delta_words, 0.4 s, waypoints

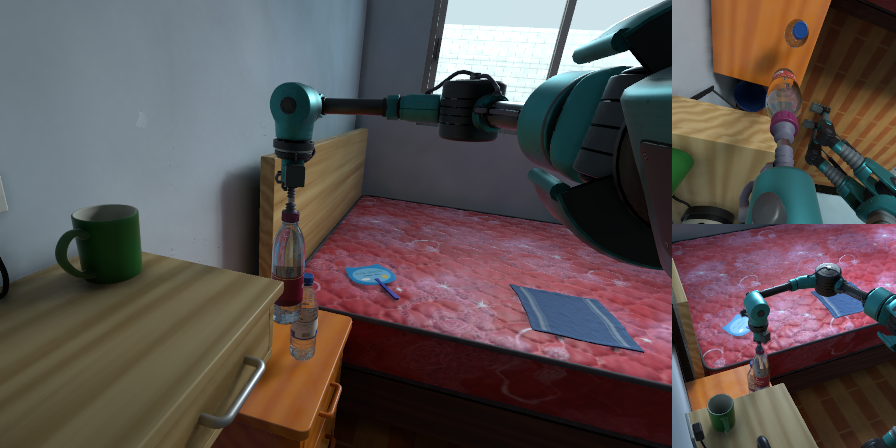R -66 201 620, 0 100 0, 97 0 25, 0. Camera 1074, 3 33 94, 100 -9 0

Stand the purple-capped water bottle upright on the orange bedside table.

R down 112 tipaway 0
